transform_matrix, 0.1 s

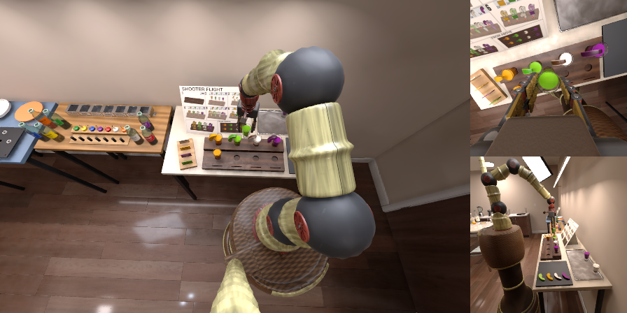R 516 -89 251, 1 -1 -100, -60 -80 0, 48. Camera 35 168 1034, 40 -16 -90, -37 -93 0
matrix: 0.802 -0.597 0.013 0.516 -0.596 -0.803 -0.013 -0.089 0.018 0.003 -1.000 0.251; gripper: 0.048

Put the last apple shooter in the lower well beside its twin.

matrix: 0.808 -0.589 0.007 0.488 -0.589 -0.808 -0.002 -0.043 0.007 -0.003 -1.000 0.224; gripper: 0.044
